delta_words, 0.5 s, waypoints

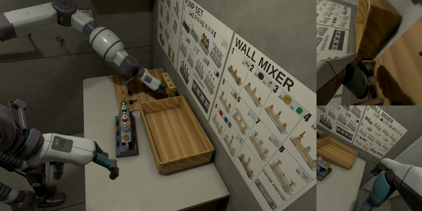R -184 500 264, 1 100 0, 99 -1 12, 119, tips 21 -14 152, 30 130 154, 6 130 154. L 38 766 958, 52 69 50, -70 0 72, 14, tips 21 -34 153, 23 -82 154, 9 -55 80. Camera 1711, 2 69 72, 100 -2 0

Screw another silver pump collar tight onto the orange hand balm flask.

R down 1 tipaway 0t500500500i500500500m500500500 L left 29 up 46 near 36 ccw 2 close 13t502488497i501510497m500499499
